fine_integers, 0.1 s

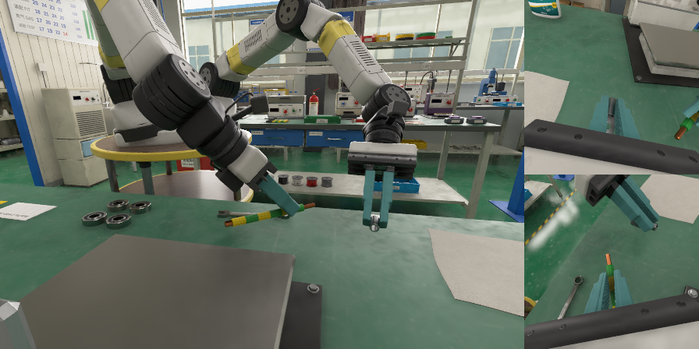R 714 0 69, 10 66 -74, 99 -14 0, 11. L 824 93 64, 46 -64 -61, -82 -57 -1, 13. Camera 1066 -269 267, -81 50 -30, 53 85 -2
71391,12,6860,-19388,-16797,-7423,1128,82425,9345,6380,22244,-11629,10962,1310

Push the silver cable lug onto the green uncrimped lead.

71772,927,8154,-18138,-17818,-6929,0,77961,11293,7429,20996,-12904,10276,39
